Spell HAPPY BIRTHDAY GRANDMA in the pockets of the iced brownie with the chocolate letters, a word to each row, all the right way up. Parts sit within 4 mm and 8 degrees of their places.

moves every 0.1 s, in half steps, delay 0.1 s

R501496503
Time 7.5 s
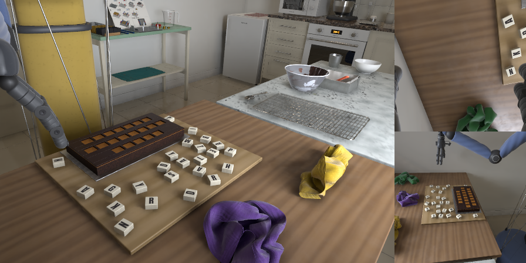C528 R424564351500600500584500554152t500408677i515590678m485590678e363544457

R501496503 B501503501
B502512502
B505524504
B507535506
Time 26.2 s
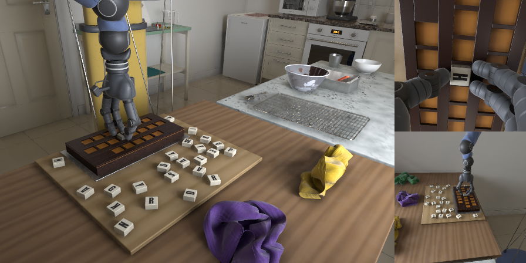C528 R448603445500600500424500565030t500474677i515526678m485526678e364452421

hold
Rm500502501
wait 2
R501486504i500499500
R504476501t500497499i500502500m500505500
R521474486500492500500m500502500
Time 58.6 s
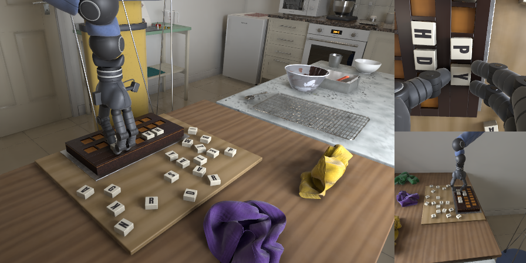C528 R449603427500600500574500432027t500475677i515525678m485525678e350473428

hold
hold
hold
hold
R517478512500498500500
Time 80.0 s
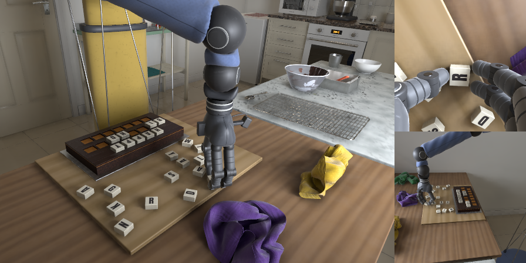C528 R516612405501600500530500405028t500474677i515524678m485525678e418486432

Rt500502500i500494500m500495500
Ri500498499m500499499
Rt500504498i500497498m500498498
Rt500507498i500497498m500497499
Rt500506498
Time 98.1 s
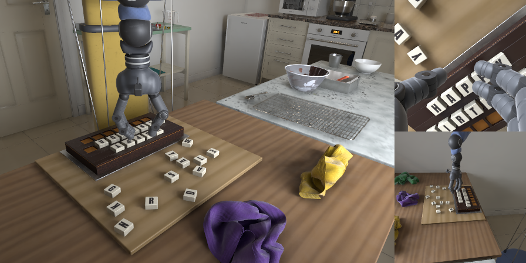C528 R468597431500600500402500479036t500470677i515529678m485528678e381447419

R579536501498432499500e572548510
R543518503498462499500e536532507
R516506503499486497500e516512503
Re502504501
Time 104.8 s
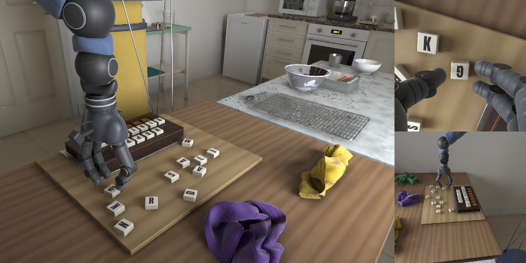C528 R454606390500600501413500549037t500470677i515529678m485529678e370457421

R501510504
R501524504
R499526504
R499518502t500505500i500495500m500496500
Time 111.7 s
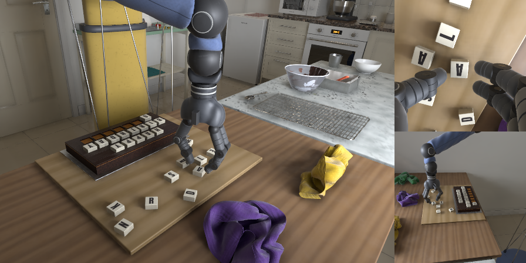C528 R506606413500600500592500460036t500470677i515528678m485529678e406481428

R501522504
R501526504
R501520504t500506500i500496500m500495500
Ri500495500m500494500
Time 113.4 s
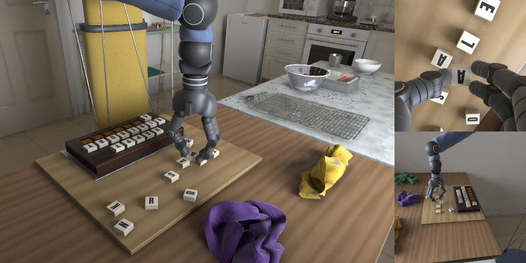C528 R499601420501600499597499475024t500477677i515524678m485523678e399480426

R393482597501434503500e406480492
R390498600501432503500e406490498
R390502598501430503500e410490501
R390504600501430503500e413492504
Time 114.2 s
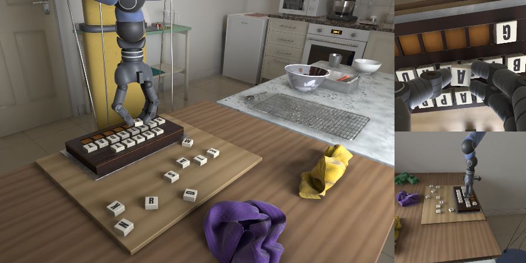C528 R455598458501600499576500565024t500477677i515524678m485523678e361472425

R467506532501480503500
R488502511
R498498506502498501500
hold
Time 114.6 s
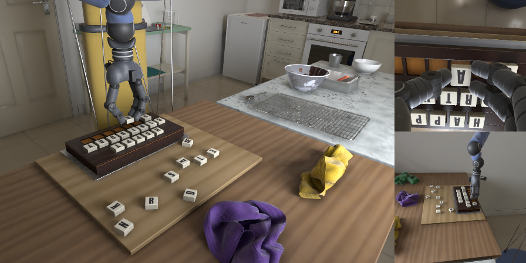C528 R448600464500600499567500574024t500477677i515524678m485523678e356473427

hold
R499504502
R497512501
R497514501
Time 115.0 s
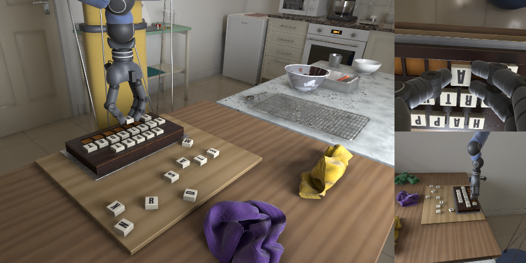C528 R448601464500600500567500575024t500477677i515524678m485523678e355473427

R499512502
R501506503
Rt500504499i500496499m500496499
Rt500501500i500499500m500499500
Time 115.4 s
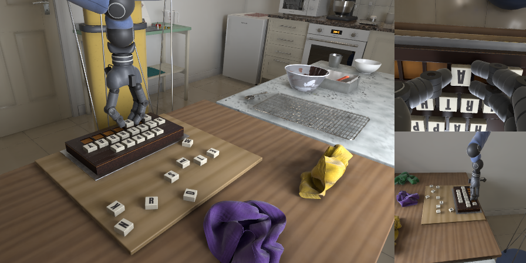C528 R448603464500600500567500575024t500477677i515524678m485523678e355475427

Rt500499500i500501500m500501500
Rt500498500i500502500m500502500
Rt500498500i500503500m500503500
hold
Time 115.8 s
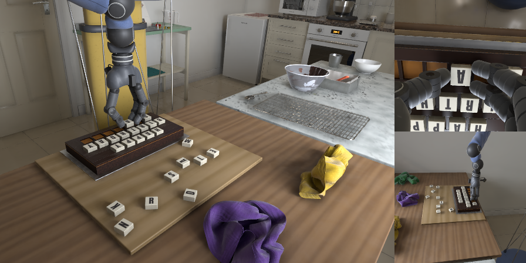C528 R448603464500600500567500575027t500475677i515525678m485525678e355475427

Rt500498500i500501500m500501500
hold
Rm500499500
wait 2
R505470478500508500500
R511446451500520500500t500497500i500502500m500503500e488460492
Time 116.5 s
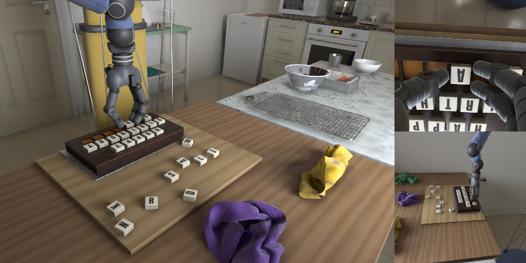C528 R448603464500600500567500575031t500473677i515526678m485526678e355475427

R519440410500536500500
R523456377500548500500
R527480360500554500500
R527502358500554500500e514494496
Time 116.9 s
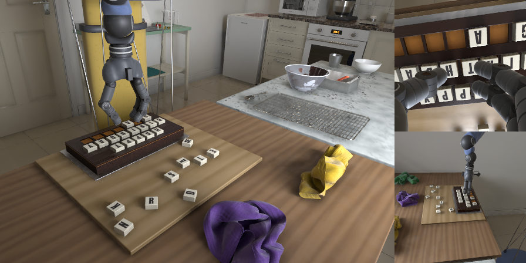C528 R451593446500600500582500557035t500470677i515528678m485528678e353467426

R529518358498554499500e529504494
R529526358498556499500e537512495
R528530360498556499500e547522496
R527530358498556499500e557526497
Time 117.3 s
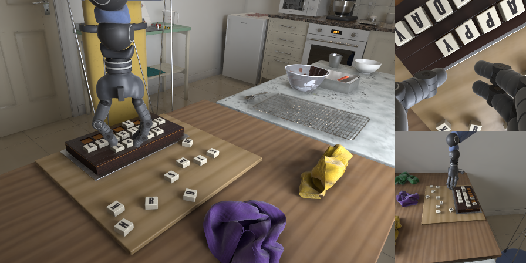C528 R457597416500600501598500520036t500470677i515528678m485529678e359467425

R527530358498554499500e568528498
R527528360496554499500e576528498
R528522362496554501500e587526502
R526516370496552501500e597526503
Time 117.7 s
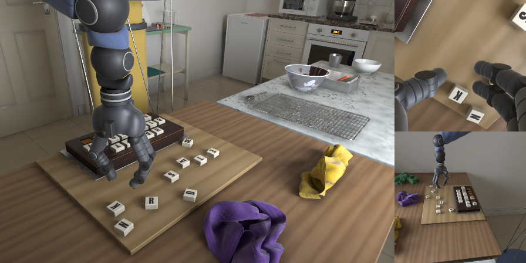C528 R463603385500600502598500480036t500470677i515528678m485529678e372472424

R521506400496540499500e585520503
R513502437496526499500
R506498473496512501500
R502498494
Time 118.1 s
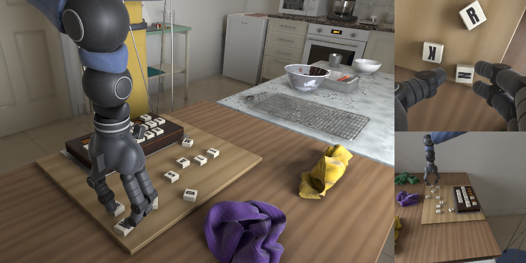C528 R467606363501600501588500452036t500470677i515528678m485529678e388475424

hold
hold
hold
R501496503
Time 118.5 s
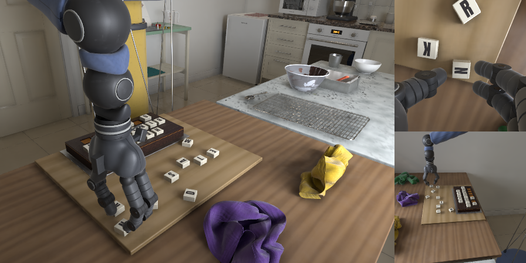C528 R468606362500600500587500451036t500470677i515528678m485529678e389476424

hold
R501494503
hold
R501496503
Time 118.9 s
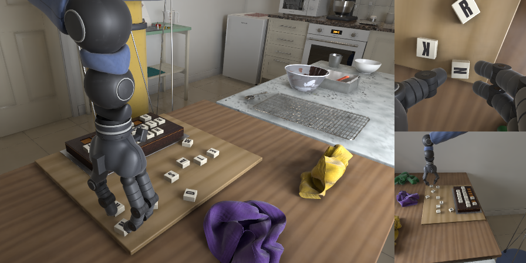C528 R468606362500600500587500451036t500470677i515528678m485529678e389475424

hold
hold
R501510503
R501524503
R501528503
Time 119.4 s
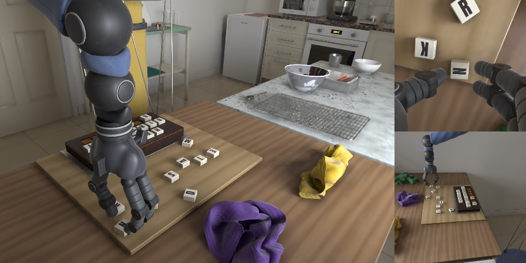C528 R468608362500600500587500451036t500470677i515528678m485529678e390476425

R501520503t500505500i500496500m500496500
Rt500506500i500495500m500495500
Rt500506500i500495500m500495500
R499494504t500506500i500495500m500495500
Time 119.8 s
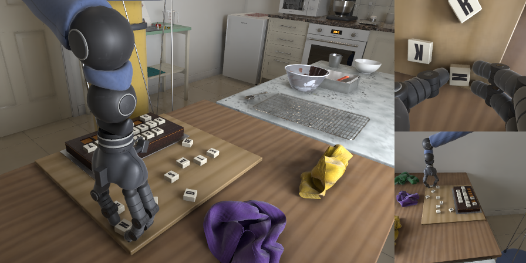C528 R468612362500600500587500451028t500474677i515525678m485525678e392479425

Rt500503500i500495500m500495500
Rt500502499i500499500m500499500
Rt500505498i500497499m500497499
Rt500507497m500497498
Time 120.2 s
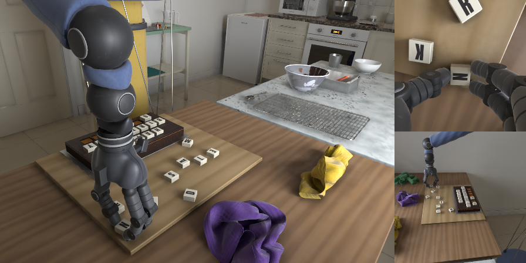C528 R468612362500600500587500451025t500476677i515523679m485523679e392479425

Ri500495498m500495498
hold
hold
hold
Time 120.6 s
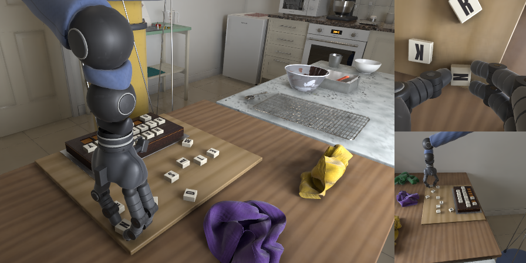C528 R468612362500600500587500451024t500477677i515523678m485523678e392479425

R499494504
hold
R499496504
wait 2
R496470513500492500500
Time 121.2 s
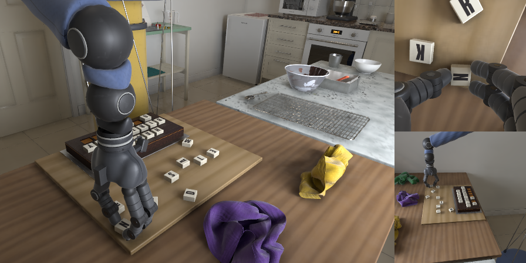C528 R468612362500600500587500451024t500477677i515523678m485523678e392479425

R493444529500478500500
R484426558500452500500
R477430589500426500500e422448488
R472450613500404500500e421452492
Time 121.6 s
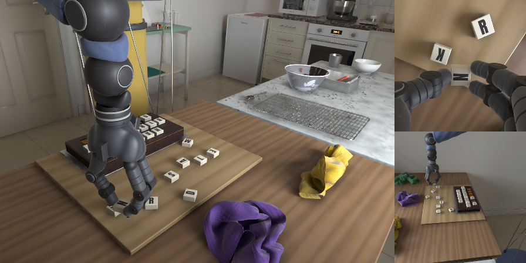C528 R466601370500600499597499474024t500477677i515523678m485523678e382473424

R469480628499392502500e432466498
R467498634501386503500e443476501
R467500634501384503500e449480503
R467500634501384503500e453480504
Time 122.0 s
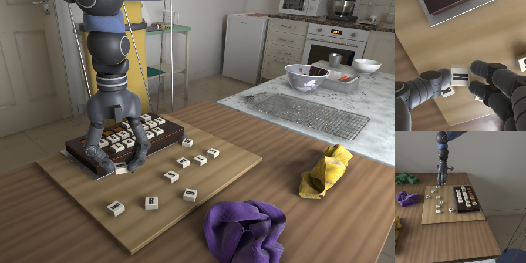C528 R459597396501600498587500549024t500477677i515523678m485523678e366464423

R464500636501384503500e461486505
R466498636501384503500e467488505
R466500636501384503500e474492504
R466502636501384503500e482492503
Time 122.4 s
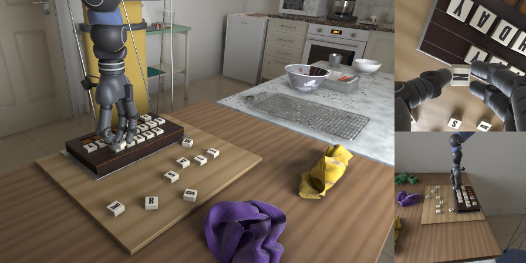C528 R451597424501600498521502598024t500477677i515523678m485523678e356460424

R468504632501386503500e487496502
R470506623501394503500e491502501
R473508607501408503500e497506501
R481506574502438501500e499504502
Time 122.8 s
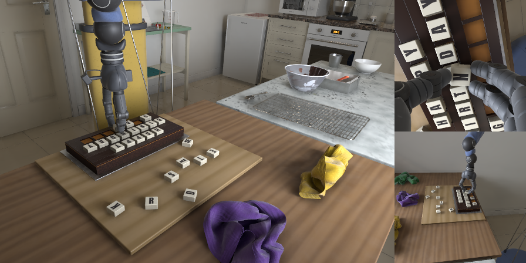C528 R444598450500600499445501583024t500477677i515523678m485523678e353459424

R490504541502466501500e497504501
R495500515
R500498506
hold
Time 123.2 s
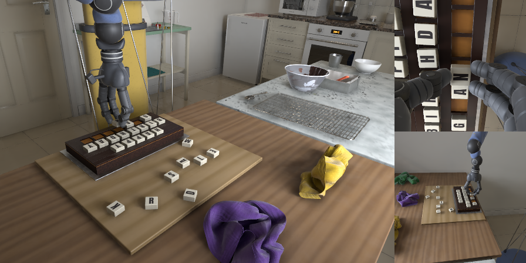C528 R442599457500600499427501569024t500477677i515523678m485523678e354459424

hold
R499496502500500500500
hold
R499500502
R499508502500498500500
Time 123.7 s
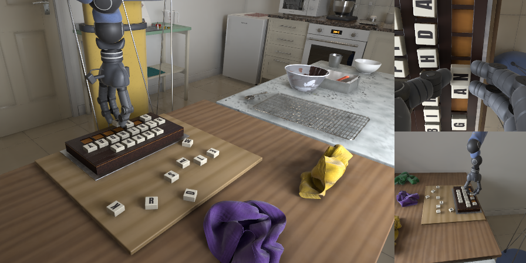C528 R442599457500600500427500569024t500477677i515523678m485523678e354459424

R499514502500496500500
R499514502
R499508502
R499502502
